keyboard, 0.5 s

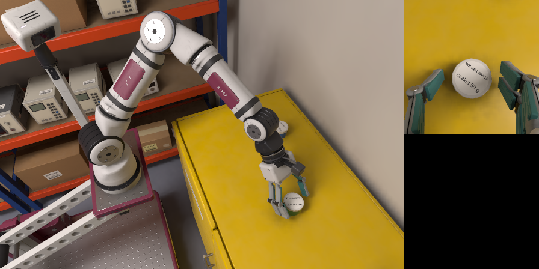R 198 722 351, 36 80 -48, -79 -1 -62, 84. Camera 1675, -6 76 65, 100 8 0

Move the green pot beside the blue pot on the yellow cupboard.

> x39
